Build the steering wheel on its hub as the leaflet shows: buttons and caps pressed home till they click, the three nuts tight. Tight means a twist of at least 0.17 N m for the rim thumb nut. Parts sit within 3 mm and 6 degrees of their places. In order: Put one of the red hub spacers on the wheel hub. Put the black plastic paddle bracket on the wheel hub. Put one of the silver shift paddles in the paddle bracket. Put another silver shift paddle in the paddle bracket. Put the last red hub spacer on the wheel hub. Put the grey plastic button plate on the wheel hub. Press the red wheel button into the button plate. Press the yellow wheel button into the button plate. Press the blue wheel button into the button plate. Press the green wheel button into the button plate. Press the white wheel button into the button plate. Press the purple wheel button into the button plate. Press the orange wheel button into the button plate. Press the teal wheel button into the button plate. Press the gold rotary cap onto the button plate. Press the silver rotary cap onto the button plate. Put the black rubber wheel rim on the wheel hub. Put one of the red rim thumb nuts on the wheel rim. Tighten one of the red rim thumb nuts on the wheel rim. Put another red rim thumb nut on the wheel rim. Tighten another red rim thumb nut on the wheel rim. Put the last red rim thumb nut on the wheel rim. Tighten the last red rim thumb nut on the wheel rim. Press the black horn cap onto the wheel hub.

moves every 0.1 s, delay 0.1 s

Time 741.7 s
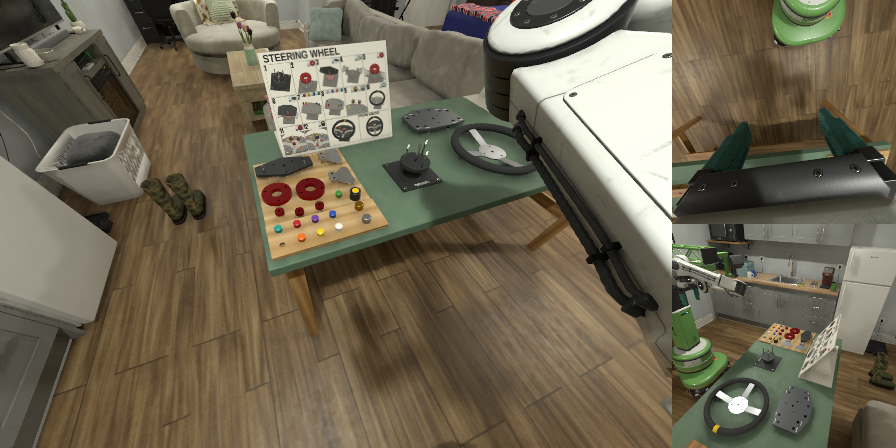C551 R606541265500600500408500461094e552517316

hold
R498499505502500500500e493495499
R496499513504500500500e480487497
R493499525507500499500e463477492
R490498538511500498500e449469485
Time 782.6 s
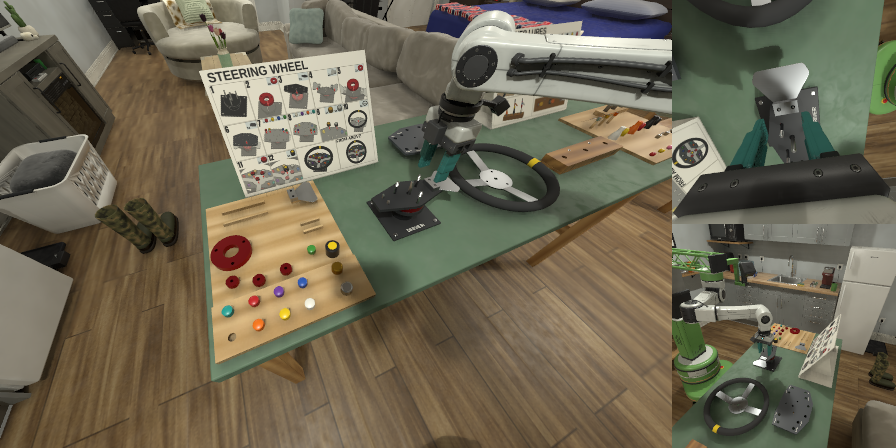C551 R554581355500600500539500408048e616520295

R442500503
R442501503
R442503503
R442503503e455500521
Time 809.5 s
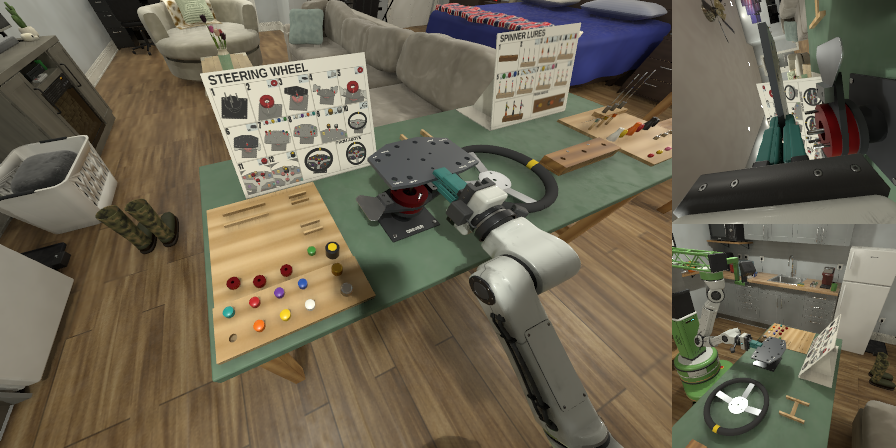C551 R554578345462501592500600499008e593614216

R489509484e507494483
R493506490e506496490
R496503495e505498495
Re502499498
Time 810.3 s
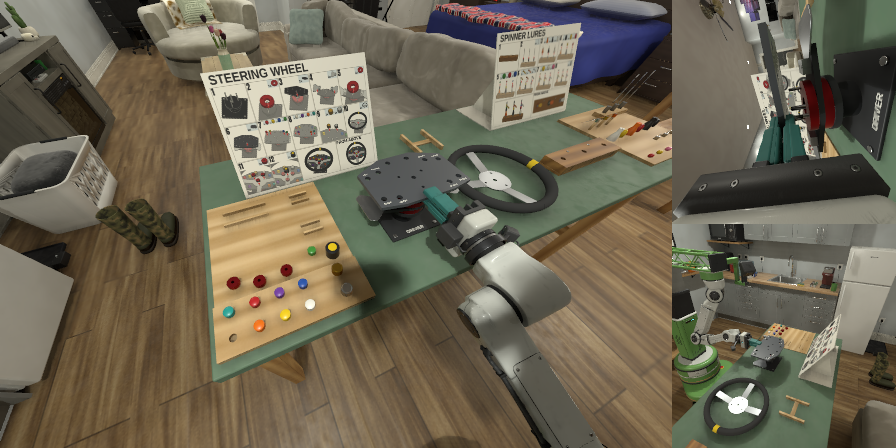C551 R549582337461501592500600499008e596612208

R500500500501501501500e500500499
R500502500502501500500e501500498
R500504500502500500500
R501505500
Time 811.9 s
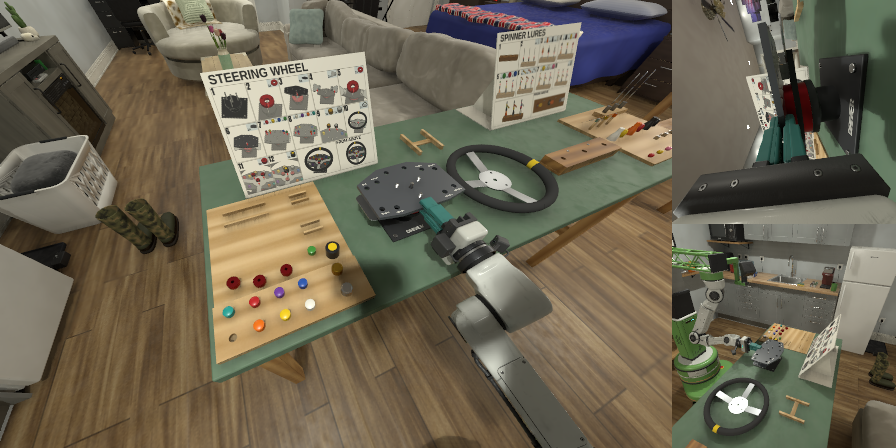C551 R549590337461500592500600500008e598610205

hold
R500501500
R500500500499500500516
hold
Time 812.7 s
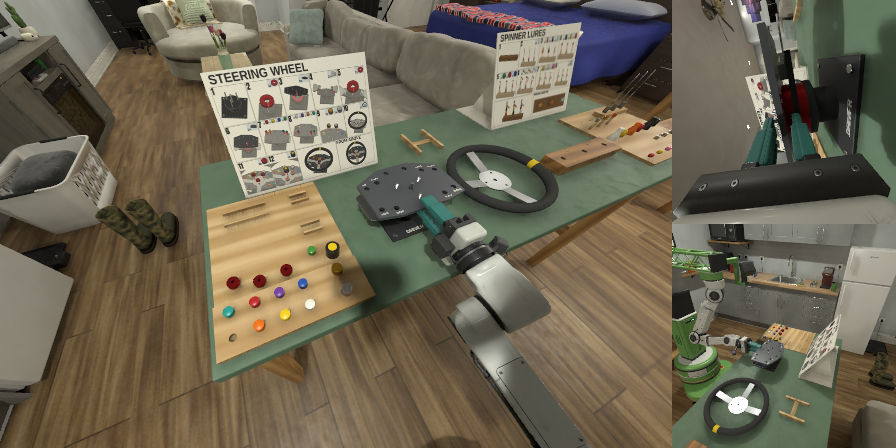C551 R549590337462500592500600500024e597610205

R500500499
R503500493
R507497487e511491487
R511486489499500499500e524485495
R512475497497500498500e534481509
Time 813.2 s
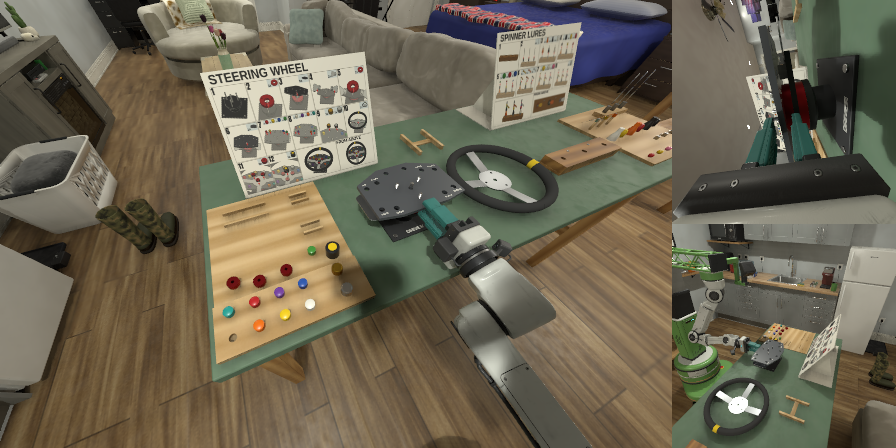C551 R550590334462500592499600500024e599609202

R510471511493500497500e542479531
R506471522490500496500e545476551
R501477531487500495500
R497484536485500494500
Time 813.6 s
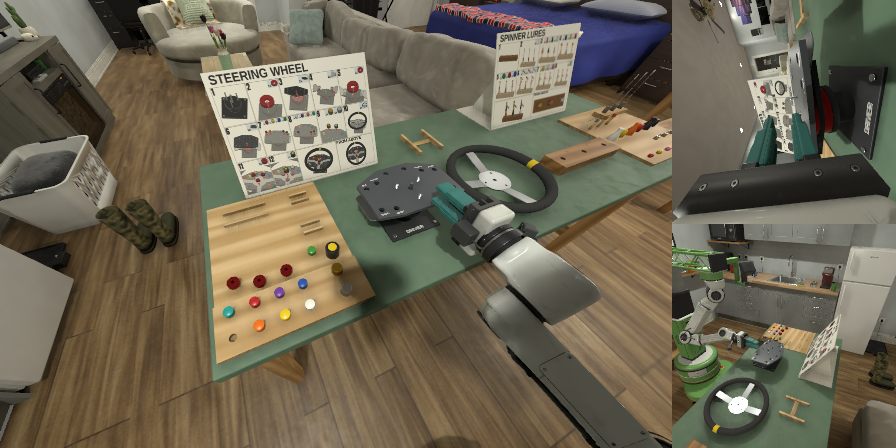C551 R554579338462510592504600491024e616600214

R494489536484500493500
R492492530483501493500
R491495523481501492500
R491497517478500491500
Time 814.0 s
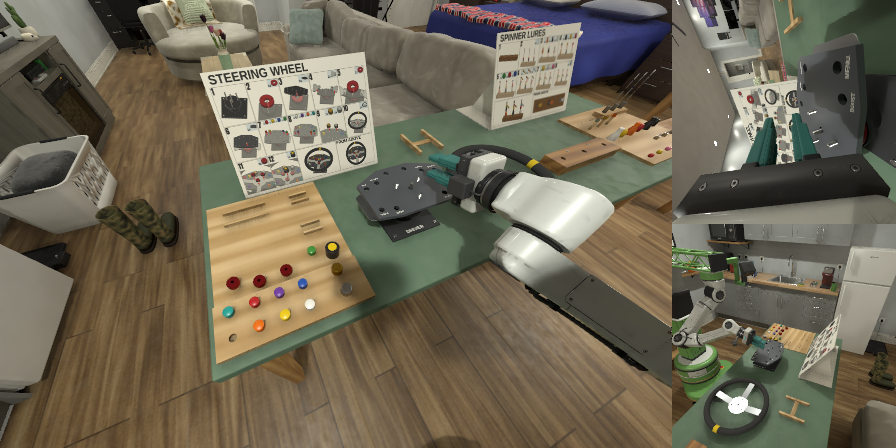C551 R552574352463534587513594469024e629583244

R491497512476500489500
R490497508475500489500
R490498506475500489500
R489498503475500489500
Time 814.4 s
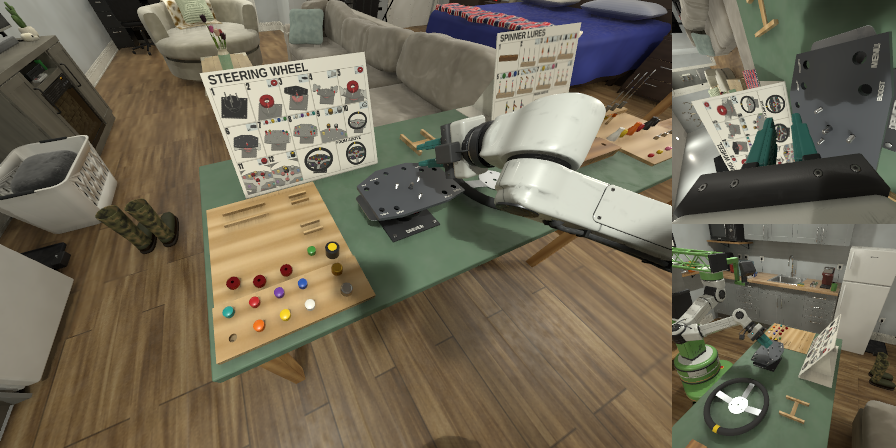C551 R548573358471565570525576440024e633555269

R486498498475500490500
R480499491477500491500
R473500482479500491500
R466503472478500491500
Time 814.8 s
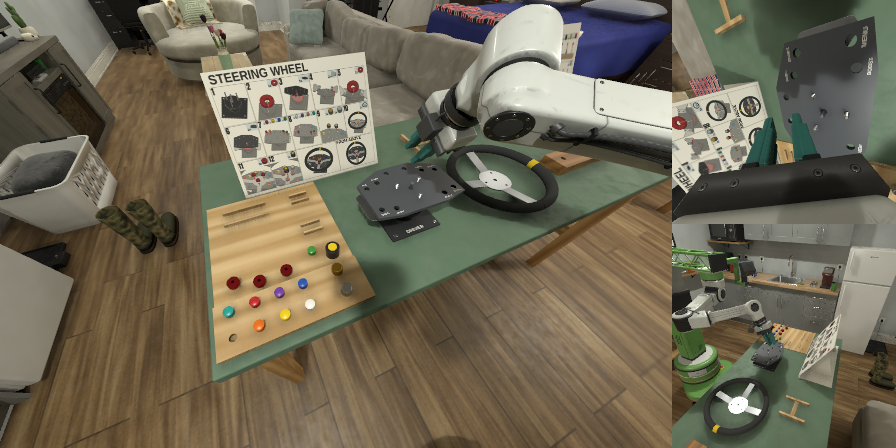C551 R542572357482588543534547419024e625533287

R461505464476500490500
R459507460475500489500e453480534
R458507460479501491510e452486530
R458508462487503495500e461494522
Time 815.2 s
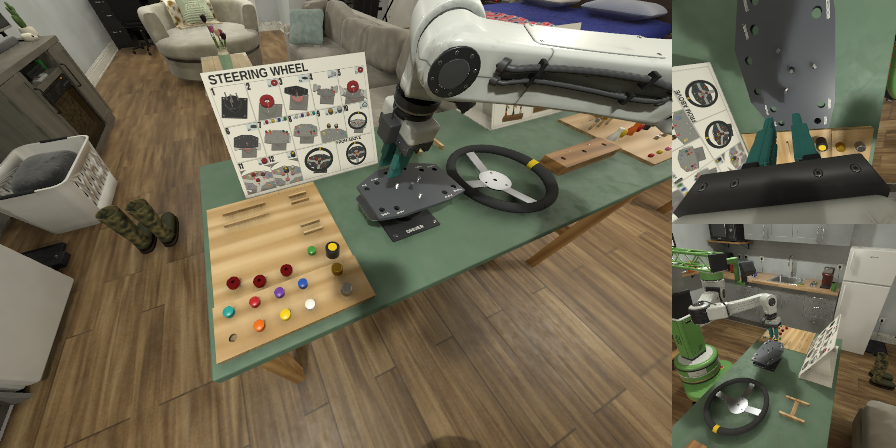C551 R526574343495599512538512409024e607523302

R458510463495504498500e469500516
R458511464499505500500e470504514
R458511464500506500500e470504513
R458511464500506501500e465506513
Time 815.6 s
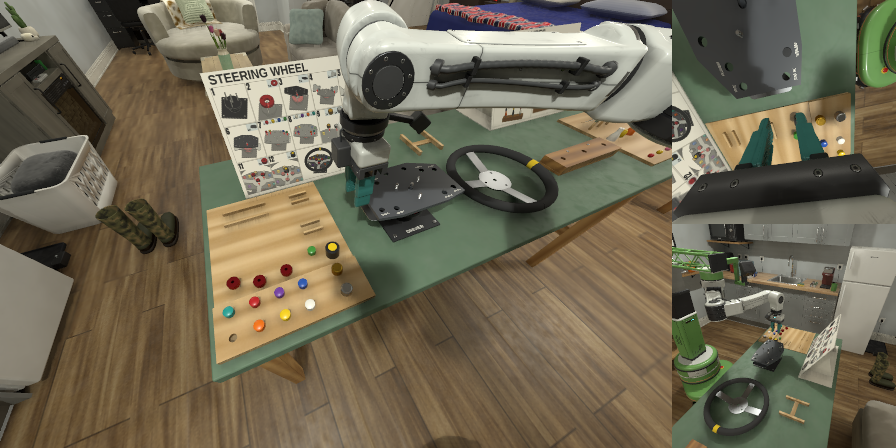C551 R509578328501600500534500406034e592522310

R458512464500505500500e464505512
R458512465500505500500e460505511
R458512464500505500500e457505509
R458510464500505501500
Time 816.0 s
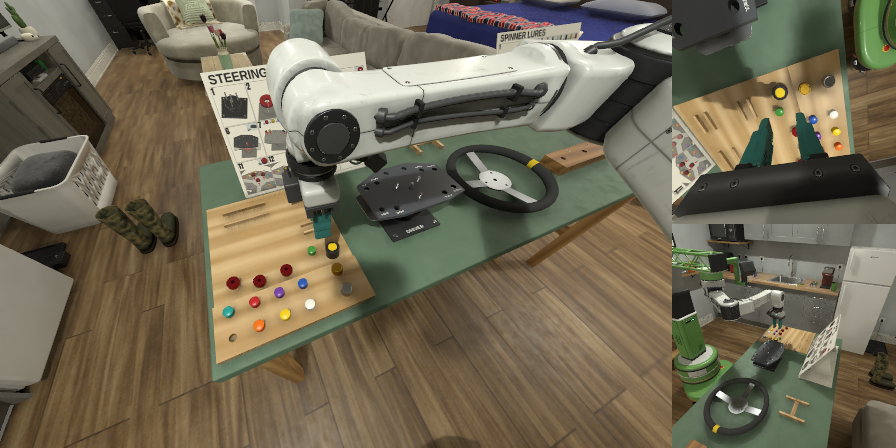C551 R491583313501600501526500403034e576524315

R459511464500505501500
R459511465500505501500
R460514466500505500500
R465518470500505500500e456510499
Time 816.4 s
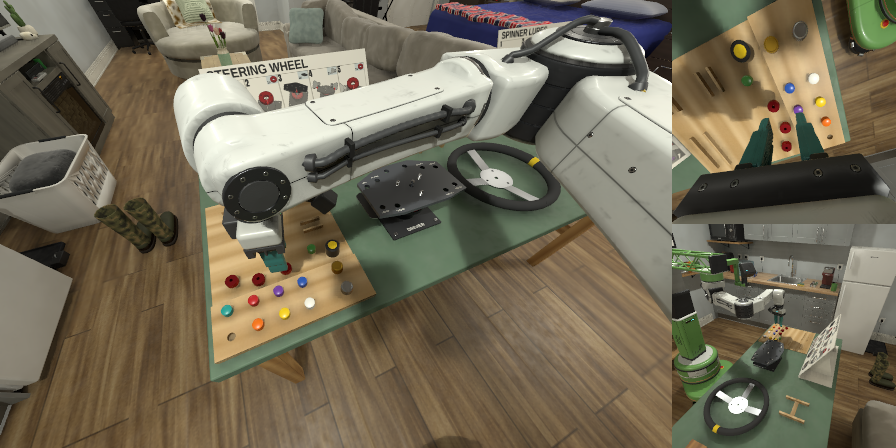C551 R473586298500600501518501402034e557525317

R473522477
R485520487500502501500
R495516495
R499508499
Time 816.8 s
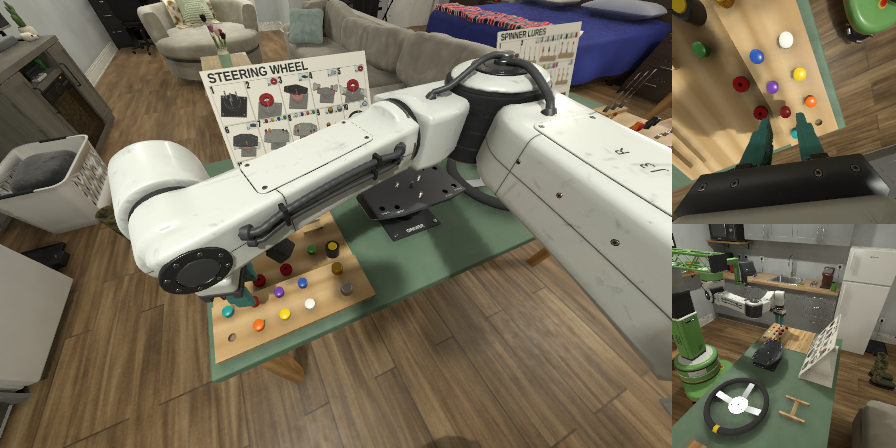C551 R462596288501600501513501401034e543531316

R500504500
hold
hold
hold
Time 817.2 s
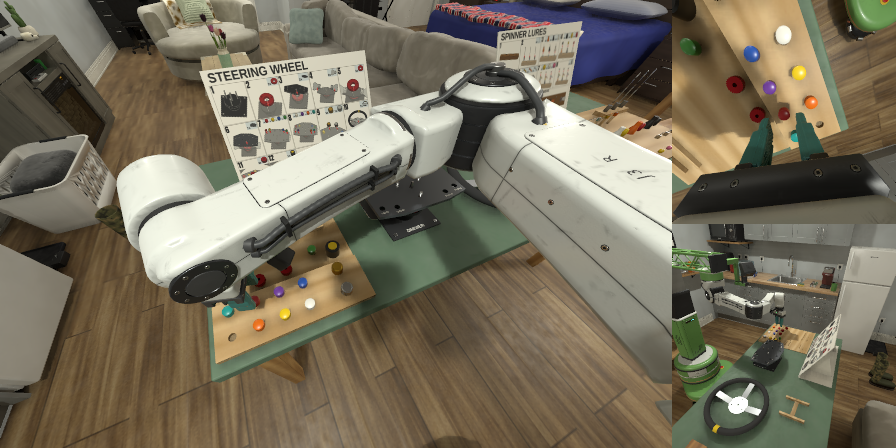C551 R462598288500600501513501401034e543533316

R500505500
R500511500
R500516500499500500500
R500516500
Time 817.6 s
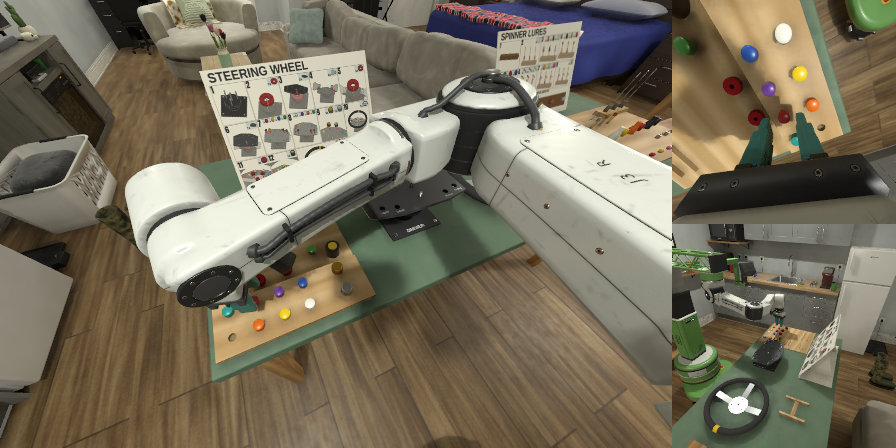C551 R462600288500600501513501401034e543535316

R501515500
R501511500e499503499
R500506500
R500502499
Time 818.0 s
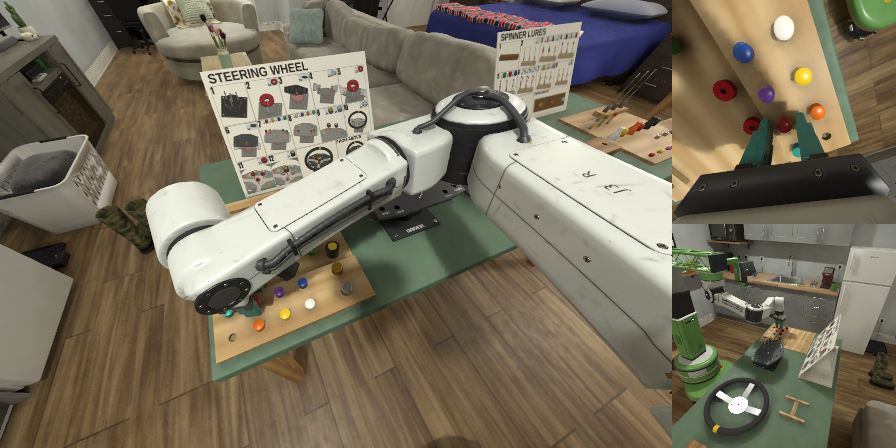C551 R462608288500600500513500401034e543539316

hold
R500499500500500500478
hold
hold
hold
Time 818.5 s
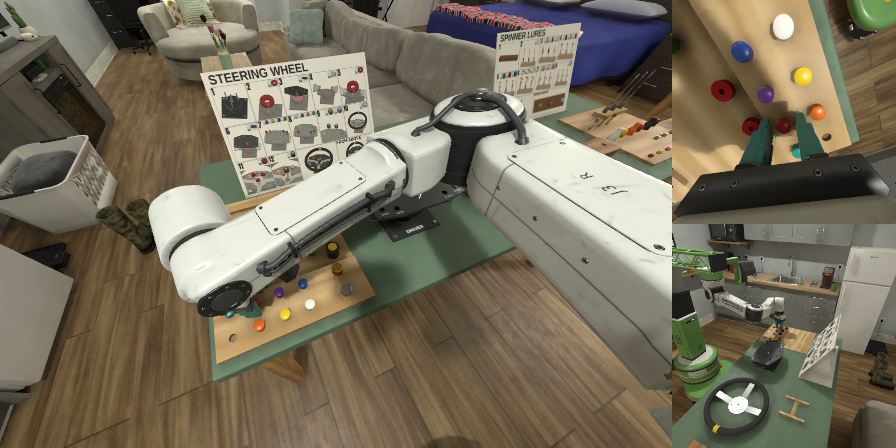C551 R462608288500600500513500401034e543539316

hold
hold
hold
hold
R500498500500500500492
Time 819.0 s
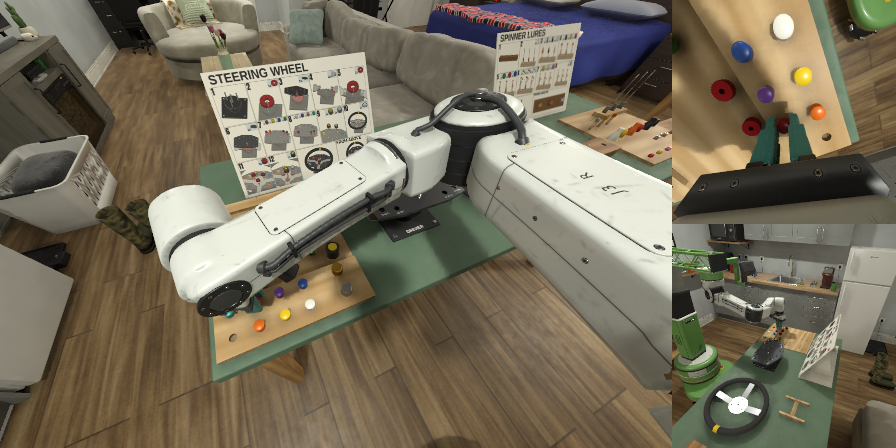C551 R462608288500600500513500401018e543539316

R501491500500499500500
R502482501500498500500
R508472508500497500500
R516466517500496500500
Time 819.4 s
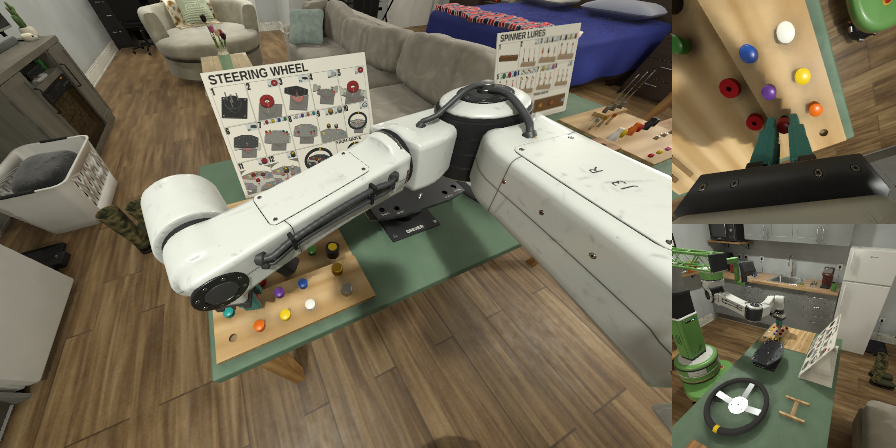C551 R462603288500600500515500401018e543537316

R526470527500496499500
R533478534500495499500e540483503
R537484538500495500500
R538484539500496500500
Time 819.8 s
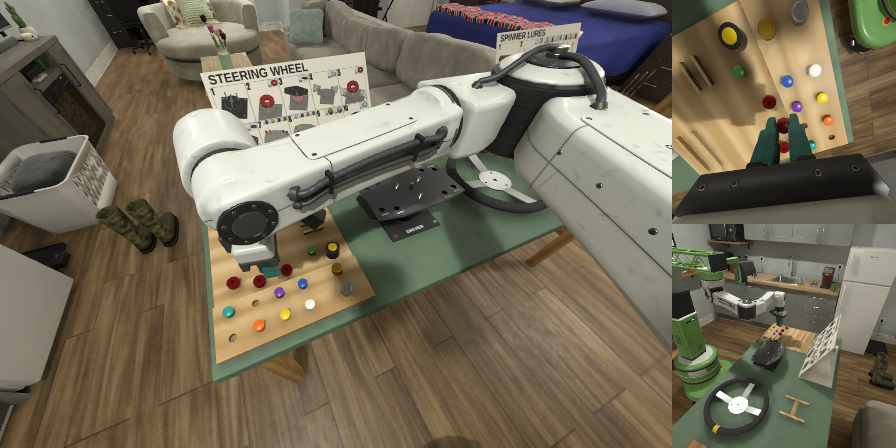C551 R474592301500600500522500402017e556529317

R537484539500496500500e541487495
R537484539500496499500
R537484538500496499500
R537484538500495500500
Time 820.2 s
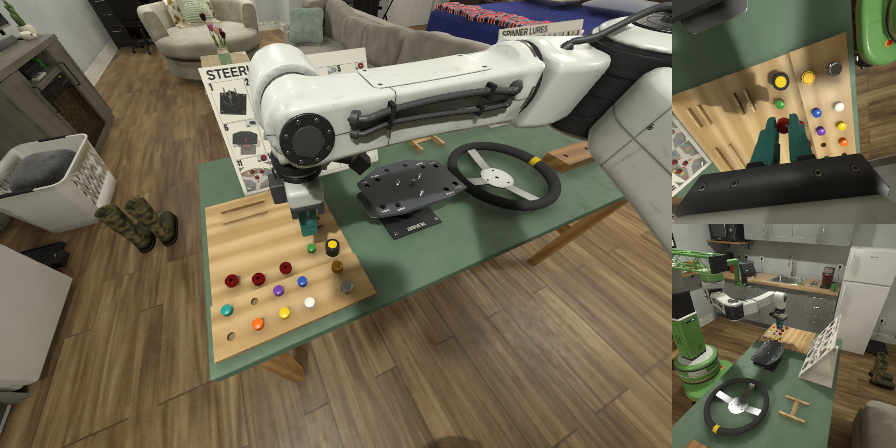C551 R489583317500600500527500404017e574523315

R537486539500495500500e533492491
R538487539500496500500e528491491
R538490539501496500500
R537495539501496500500
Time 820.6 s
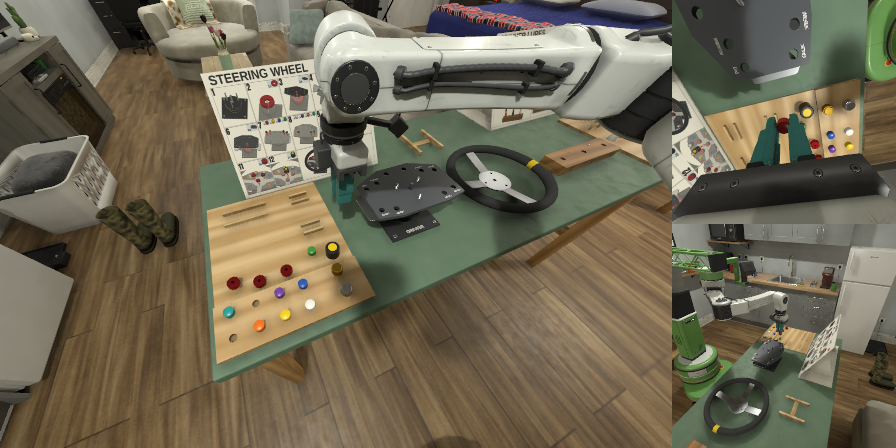C551 R505579333500600499534499406017e587522312

R532502534500496500500
R526511527500497499500
R516516516e506508498
R506514506e503506499
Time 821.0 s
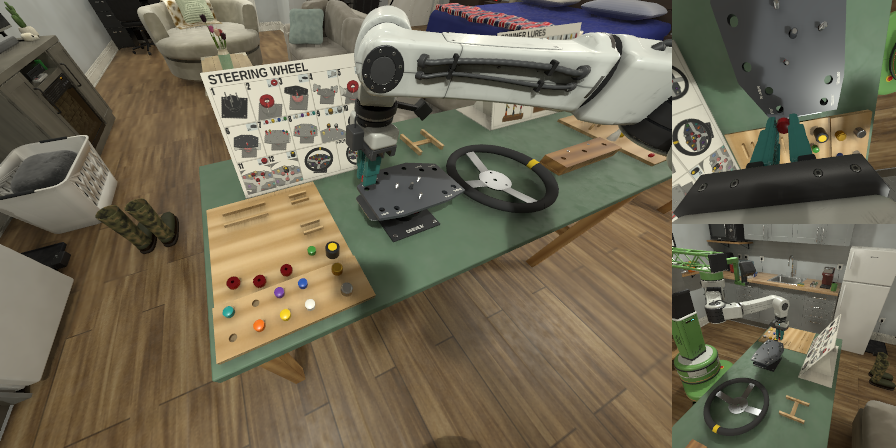C551 R518582346500600499538499408017e595524309

R501509501e500502500
R500505500
R500501500
hold
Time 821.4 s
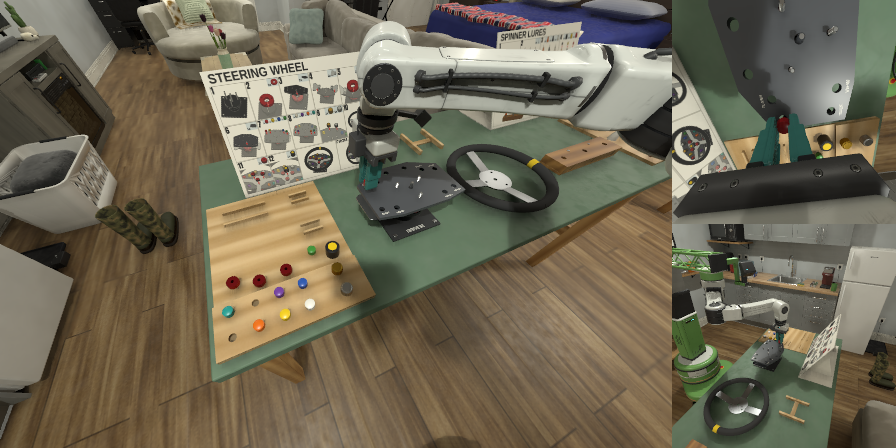C551 R518585347501600500538500408017e595525309

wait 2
R500502500
R500505500
R500506500
R500505500
